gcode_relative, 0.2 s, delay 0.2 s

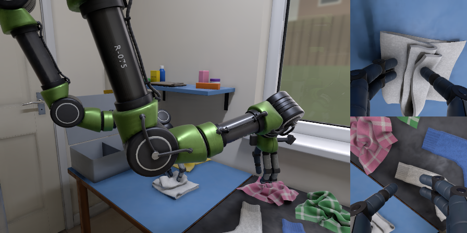R 526 -390 147, 9 0 -100, -70 -71 -7, 35, tips 0 -26 146, 12 26 147, -12 25 147. L 493 -53 34, 0 -6 -100, -8 -99 6, 37, tips 0 27 145, 12 -26 146, -12 -27 147. Base. Camera -126 -588 467, 74 64 -22, 65 -76 1

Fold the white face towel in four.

T1 G91 G1 X0.0 Y0.0 Z0.0 A0.0 B0.0 C0.0 S34.8
T2 G91 G1 X0.0 Y-1.2 Z-1.4 A0.0 B0.0 C0.0 S19.1
T2 M100 (thumb) 0.0 -12.6 -4.0
T2 M100 (index) 0.0 10.1 -2.5
T2 M100 (middle) 0.0 9.1 -2.5
